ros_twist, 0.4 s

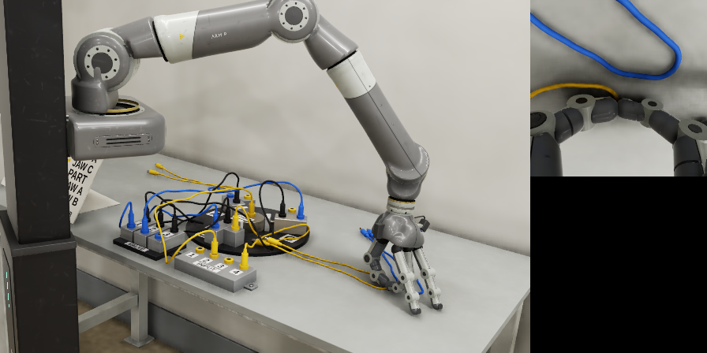R 588 -336 5, -10 -6 -99, 10 -99 5, 0, tips 0 -12 158, 30 114 165, 0 7 161, -30 110 169. Base. Camera -276 -1301 636, 46 84 -30, 88 -47 6

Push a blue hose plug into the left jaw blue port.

twist: {linear: {x: 0.000, y: 0.000, z: 0.000}, angular: {x: 0.00, y: 0.00, z: 0.00}}
gripper: {position: 0.001}
thumb: {thumb_x: 0.000, thumb_y: 0.000, thumb_z: 0.000}
index: {index_x: 0.000, index_y: -0.008, index_z: 0.006}
middle: {middle_x: 0.000, middle_y: 0.000, middle_z: 0.000}
ring: {ring_x: 0.000, ring_y: -0.017, ring_z: 0.010}
cmd_vel: {linear: {x: 0.000, y: 0.000}, angular: {z: 0.000}}
